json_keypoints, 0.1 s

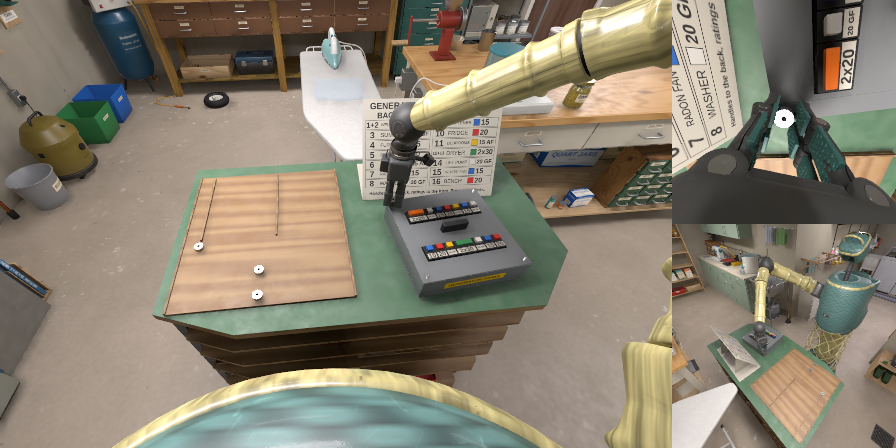R 760 -176 973, 0 1 -100, -97 24 0, 23. Base. Head -1 48. Camera 129 -2 1566, 67 -1 -74, -2 -100 0
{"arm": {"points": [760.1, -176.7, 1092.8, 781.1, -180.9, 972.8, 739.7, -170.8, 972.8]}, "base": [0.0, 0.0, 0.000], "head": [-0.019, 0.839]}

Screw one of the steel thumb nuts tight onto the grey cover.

{"arm": {"points": [759.4, -176.1, 1091.5, 786.0, -177.6, 971.6, 733.2, -174.7, 971.5]}}
